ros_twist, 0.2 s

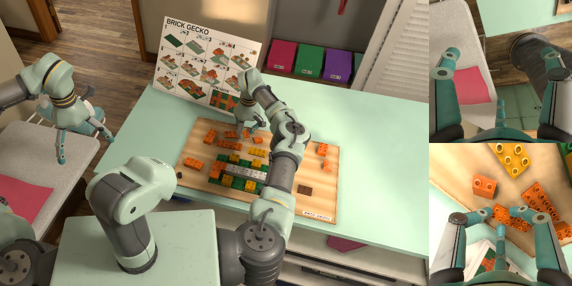R 646 -296 28, -1 0 -100, 4 100 0, 35, tips 0 -25 146, 23 13 147, -22 13 147. L 451 219 235, 0 0 -100, 0 -100 0, 142, tips 0 82 147, 71 -41 147, -71 -41 147. Base. Camera -209 -106 970, 65 -6 -76, -7 -100 2

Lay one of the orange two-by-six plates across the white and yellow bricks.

right_twist: {linear: {x: -0.004, y: 0.003, z: -0.009}, angular: {x: 0.00, y: 0.00, z: 0.00}}
right_gripper: {position: 0.031}
right_thumb: {thumb_x: 0.000, thumb_y: -0.010, thumb_z: -0.005}
right_index: {index_x: 0.007, index_y: 0.004, index_z: -0.007}
right_middle: {middle_x: -0.004, middle_y: 0.001, middle_z: -0.009}
left_twist: {linear: {x: 0.000, y: 0.000, z: 0.000}, angular: {x: 0.00, y: 0.00, z: 0.00}}
left_gripper: {position: 0.142}
left_thumb: {thumb_x: 0.000, thumb_y: 0.000, thumb_z: 0.000}
left_index: {index_x: 0.000, index_y: 0.000, index_z: 0.000}
left_middle: {middle_x: 0.000, middle_y: 0.000, middle_z: 0.000}
cmd_vel: {linear: {x: 0.000, y: 0.000}, angular: {z: 0.00}}
